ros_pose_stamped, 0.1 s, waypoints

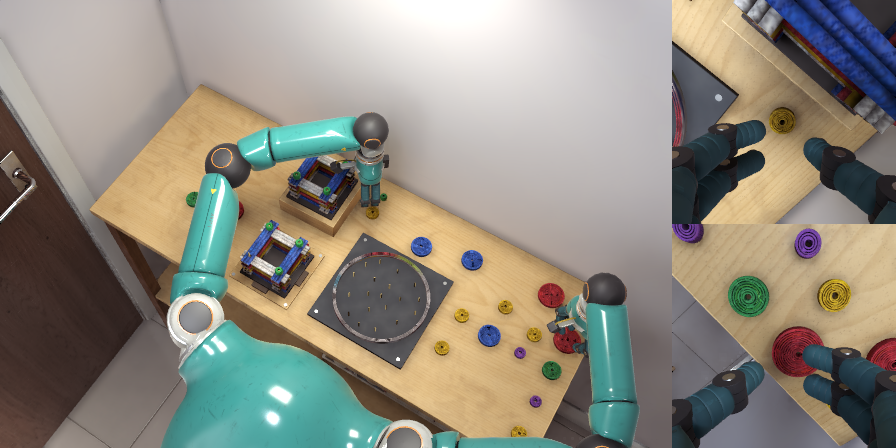R 520 -391 86, 1 0 -100, 59 81 1, 26, tips 0 -22 146, 12 21 146, -12 21 146. L 583 146 104, -1 1 -100, 78 62 -1, 26, tips 0 22 146, 12 -21 147, -12 -21 147. Base. Camera -199 -310 1612, 39 27 -88, 54 -84 -2
right_pose: {position: {x: 0.5196, y: -0.3910, z: 0.0856}, orientation: {x: 0.312, y: 0.950, z: 0.003, w: 0.005}}
right_gripper: {position: 0.0262}
right_thumb: {thumb_x: 0.0000, thumb_y: -0.0224, thumb_z: 0.1458}
right_index: {index_x: 0.0115, index_y: 0.0208, index_z: 0.1465}
right_middle: {middle_x: -0.0115, middle_y: 0.0209, middle_z: 0.1463}
left_pose: {position: {x: 0.5826, y: 0.1463, z: 0.1039}, orientation: {x: -0.435, y: -0.901, z: 0.001, w: 0.007}}
left_gripper: {position: 0.0259}
left_thumb: {thumb_x: 0.0000, thumb_y: 0.0223, thumb_z: 0.1456}
left_index: {index_x: 0.0115, index_y: -0.0206, index_z: 0.1469}
left_middle: {middle_x: -0.0115, middle_y: -0.0207, middle_z: 0.1466}
base: {forward: 0.0000, left: 0.0000, turn_left: 0.000}

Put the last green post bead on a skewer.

right_pose: {position: {x: 0.5202, y: -0.3915, z: 0.0849}, orientation: {x: 0.308, y: 0.951, z: 0.005, w: 0.004}}
right_gripper: {position: 0.0261}
right_thumb: {thumb_x: 0.0000, thumb_y: -0.0225, thumb_z: 0.1459}
right_index: {index_x: 0.0115, index_y: 0.0210, index_z: 0.1464}
right_middle: {middle_x: -0.0115, middle_y: 0.0201, middle_z: 0.1462}
left_pose: {position: {x: 0.6197, y: 0.1340, z: 0.0713}, orientation: {x: -0.320, y: -0.947, z: -0.006, w: 0.001}}
left_gripper: {position: 0.0268}
left_thumb: {thumb_x: 0.0000, thumb_y: 0.0227, thumb_z: 0.1453}
left_index: {index_x: 0.0115, index_y: -0.0216, index_z: 0.1468}
left_middle: {middle_x: -0.0115, middle_y: -0.0208, middle_z: 0.1465}
base: {forward: 0.0000, left: -0.0006, turn_left: 0.000}
